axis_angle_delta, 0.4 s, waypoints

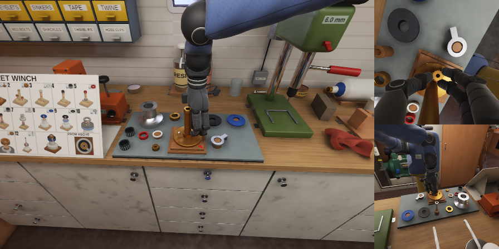R 622 48 83, -1 -1 -100, -90 -44 2, 14, tips 0 -20 176, 15 20 178, -15 13 177. Camera 140 10 498, 77 11 -63, 14 -99 0

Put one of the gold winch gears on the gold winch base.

position: 0.0 0.0 -0.5; gripper: 0.0; thumb: 0.0 1.2 -0.5; index: 0.0 -1.3 -0.5; middle: 0.0 -0.8 -0.3
